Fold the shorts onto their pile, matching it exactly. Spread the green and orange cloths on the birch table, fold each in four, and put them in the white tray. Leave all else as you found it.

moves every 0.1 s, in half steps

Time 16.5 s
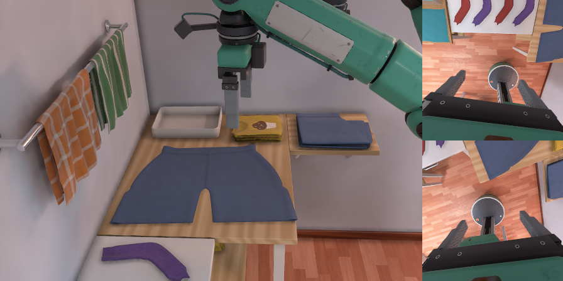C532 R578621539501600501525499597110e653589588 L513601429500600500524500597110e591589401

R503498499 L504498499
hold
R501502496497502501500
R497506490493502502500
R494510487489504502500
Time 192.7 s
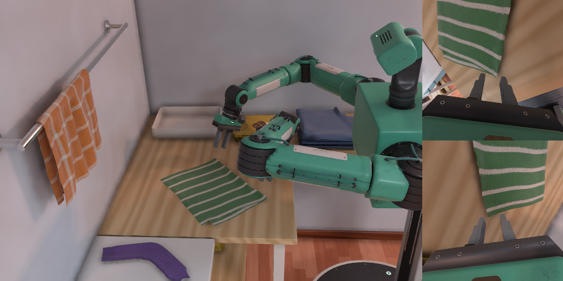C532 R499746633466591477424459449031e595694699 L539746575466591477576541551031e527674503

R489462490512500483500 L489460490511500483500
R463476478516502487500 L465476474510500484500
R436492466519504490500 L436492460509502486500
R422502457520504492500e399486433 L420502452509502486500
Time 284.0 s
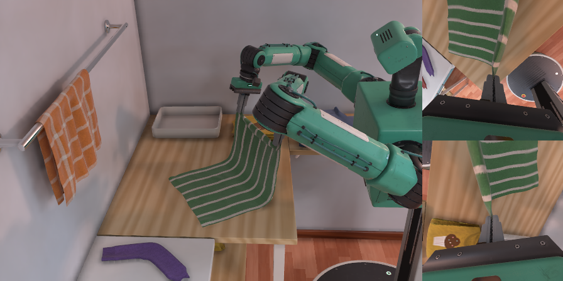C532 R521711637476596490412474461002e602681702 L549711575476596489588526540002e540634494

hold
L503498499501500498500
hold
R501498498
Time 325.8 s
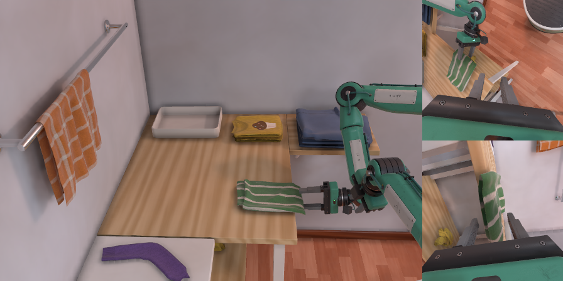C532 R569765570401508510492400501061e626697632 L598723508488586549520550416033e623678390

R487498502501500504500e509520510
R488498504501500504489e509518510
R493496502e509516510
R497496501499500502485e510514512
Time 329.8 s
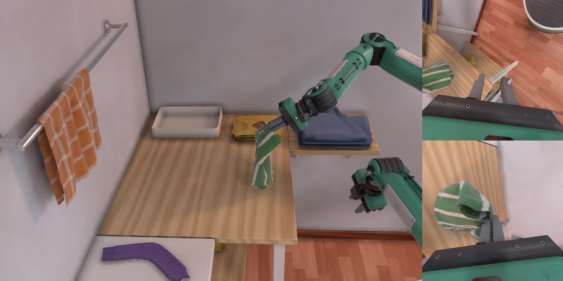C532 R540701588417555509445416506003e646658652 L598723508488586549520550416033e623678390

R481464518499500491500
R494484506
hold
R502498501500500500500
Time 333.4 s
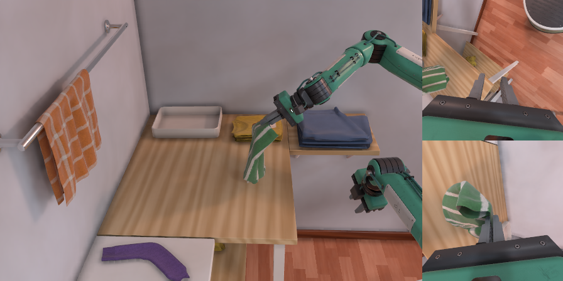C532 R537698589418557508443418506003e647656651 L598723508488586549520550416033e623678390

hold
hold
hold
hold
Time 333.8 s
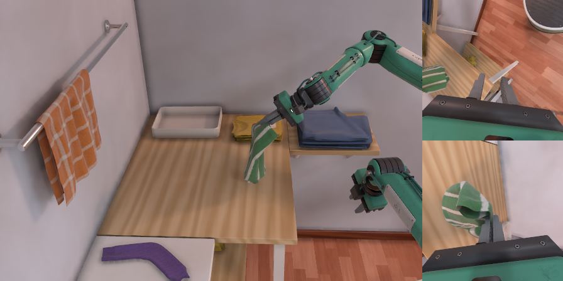C532 R537698589418557508443418506003e647656651 L598723508488586549520550416033e623678390

hold
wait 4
B503499500
B509497501
B517495503
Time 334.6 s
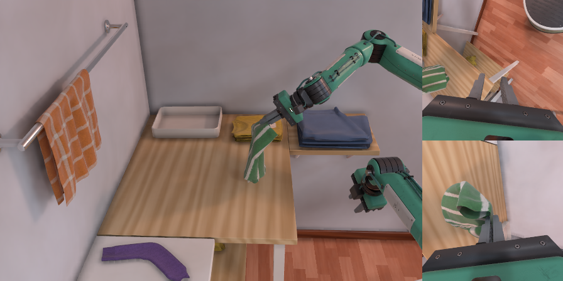C532 R536698590418557508443418506003e645656652 L597723508488586549520551416033e622678390

B526493504
B535491504
R500500500 B541488505
B547486506
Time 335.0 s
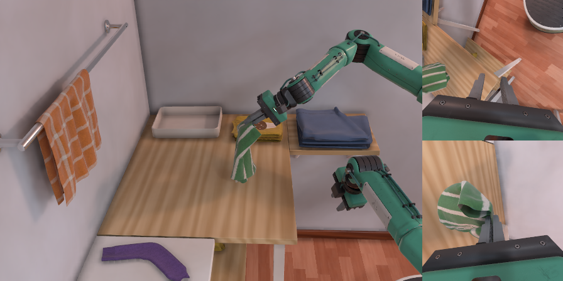C532 R522698592418557507443418505003e630656655 L583723512487586549522550416033e610678394

B552485506
B556485507
B559484507
B560483508
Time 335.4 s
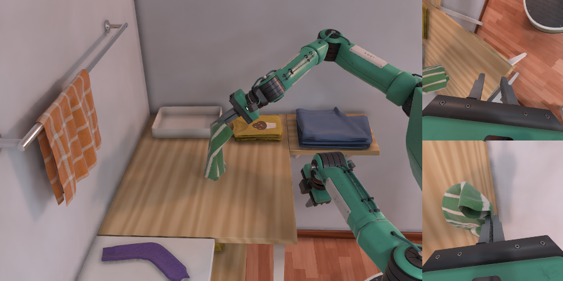C532 R498698597418557506443418504003e605656662 L561723518486586549523550417033e590678400

B559483508
B558483507
B555485506
B551486506
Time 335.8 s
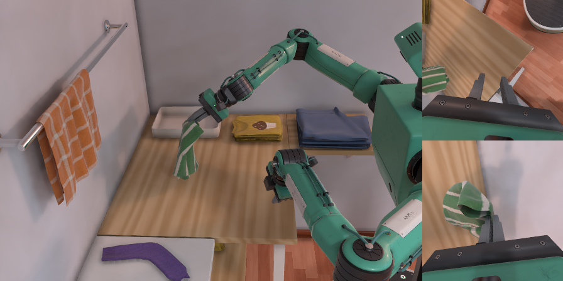C532 R472698601418557504443418503003e578656669 L537723524486586548525550417033e569678407

B547487506
B540488506
B533491505
B526493503
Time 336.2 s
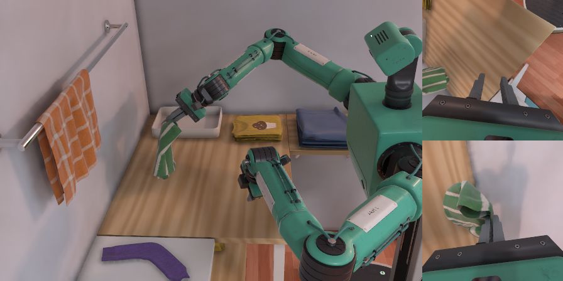C532 R454698604418557503443418502003e559655673 L520723527485586548526550418033e554678410

B518495502
B508497501
hold
hold
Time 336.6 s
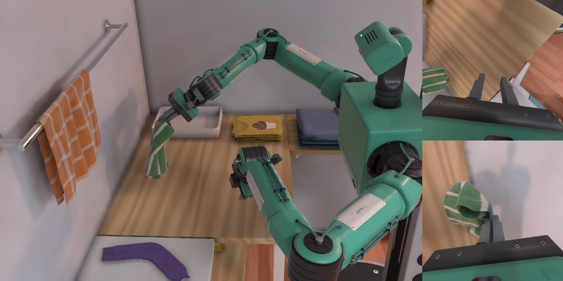C532 R449698605418557502443418502003e554655674 L515723528485586548527550418033e550678412

hold
hold
hold
hold
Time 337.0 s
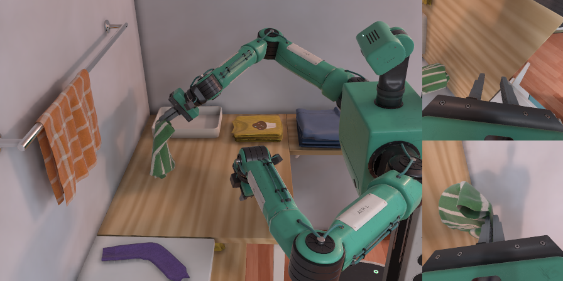C532 R449698604418557502443418502003e553656674 L515723528485586548527550418033e550678412

hold
hold
hold
hold
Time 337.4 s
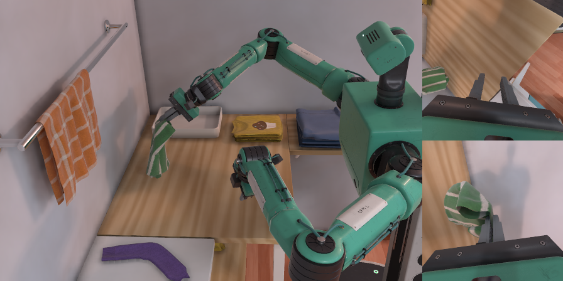C532 R449698604418557502443418502003e553656674 L515723528484586548527550418033e550678412

hold
hold
hold
hold
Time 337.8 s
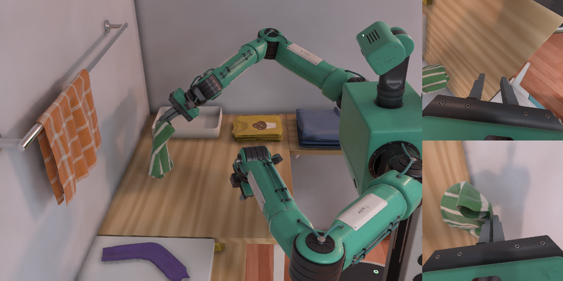C532 R449698604418557502443418502003e553656674 L515723528484586548527550418033e550678412

hold
hold
hold
hold
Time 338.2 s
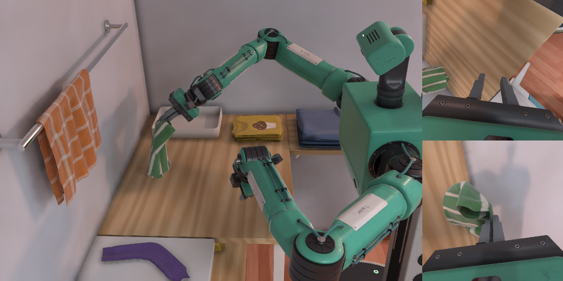C532 R449698604418557502443418502003e553656674 L515723528484586548527550418033e550678412

hold
hold
hold
hold
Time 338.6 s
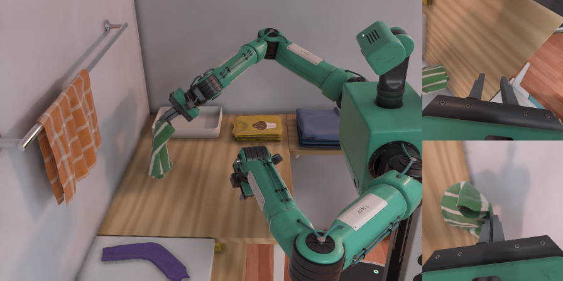C532 R449698604418557502443418502003e553656674 L515723528484586548527550418033e550678412

hold
hold
hold
hold
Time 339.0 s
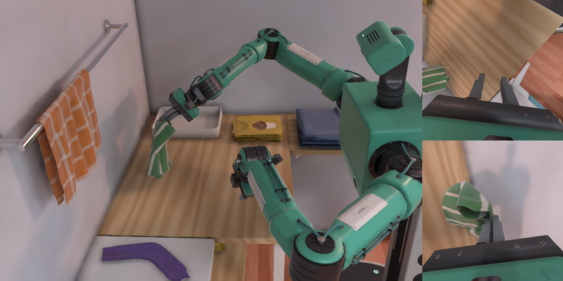C532 R449698604418557502443418502003e553656674 L515723528484586548527550418033e550678412

hold
hold
hold
hold
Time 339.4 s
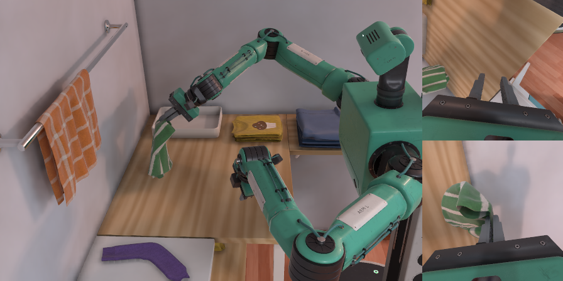C532 R449698604418557502443418502003e553656674 L515723528484586548527550418033e550678412

hold
hold
hold
hold
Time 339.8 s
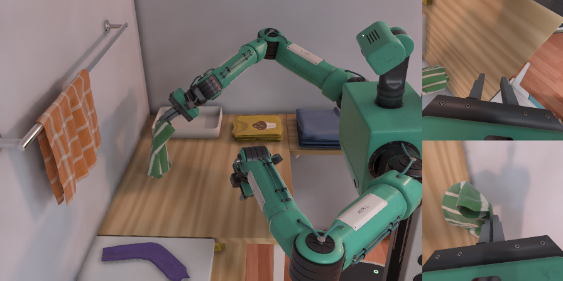C532 R449698604418557502443418502003e553656674 L515723528484586548527550418033e550678412

hold
hold
R503496537499502497500 L497488514505490493500
R504492576500502494500 L494476530507480486500
R507490598499502491500 L492470540509474482500
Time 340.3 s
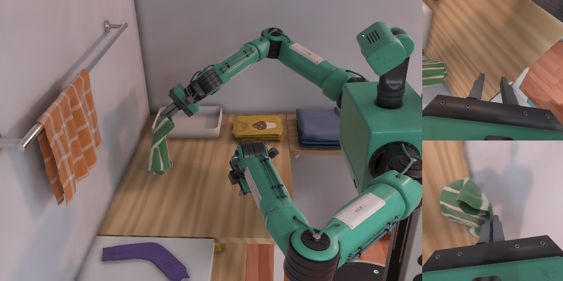C532 R450697614420560503440420502003e557657678 L514720532486586550538551423033e548677414

R507490598499502491500e542504537 L493472538509474482500
R504490593500504494500e541504534 L491472535511474483500
R506490589500504494500e538506531 L491470535511476483500
R505492591501504492500e535510528 L491470535511476483500
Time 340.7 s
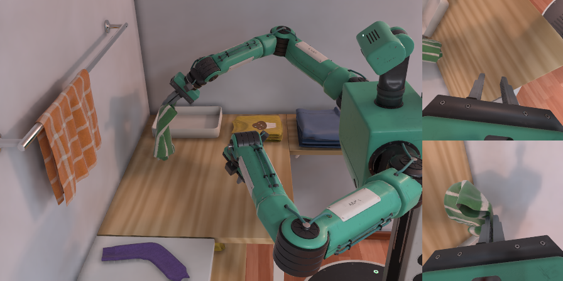C532 R450696634423564505436423504003e567658686 L512714540488584553558549435033e543675420

R507492592499502491500e532510524 L493472536509474482500
R507492592499502491500e530510522 L491472535509474482500
R505490591500504494500e527508518 L491470535511476483500
R505490591500504494500e525512518 L492470533511476483500
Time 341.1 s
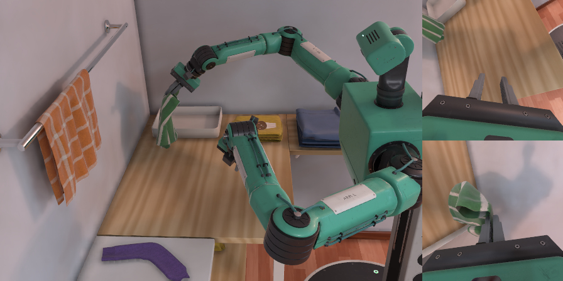C532 R451695654427568506432427506003e574660692 L510709547489582556575544451033e539673425

R506488589500504494500e521508514 L492470533511474483500
R508490590499502491500e517506511 L491472535511474483500
R506492589501502492500 L491472535509474482500
R498494580500502494500 L485468546509474480500
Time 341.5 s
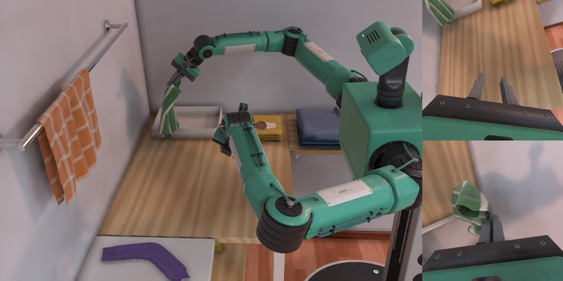C532 R452693674431572507428431507003e579662695 L507703555488580559588536469033e535670431

R494498570500502494500 L482466555511472481500e476484549
R491500567500500494500 L480466561512472479500e477480551
R489498564499500496500 L482466562512472479500
R492498563499500496500 L482464562511470481500
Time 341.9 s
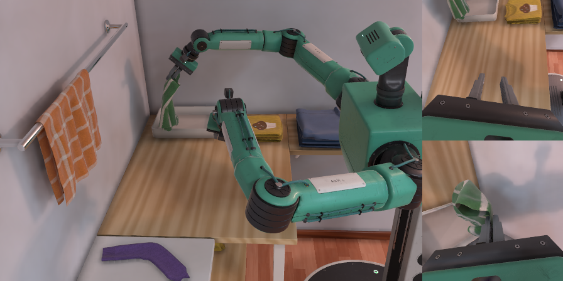C532 R449694688434575506426434508003e578663695 L503696569488577563597523491033e531666442

R492498563500500494500 L482462562511470481500
R491498565500500494500e473498486 L482464562511470481500
R489498564499502496500e474496484 L480466561512472479500
R489498564499502496500 L480464561512472479500
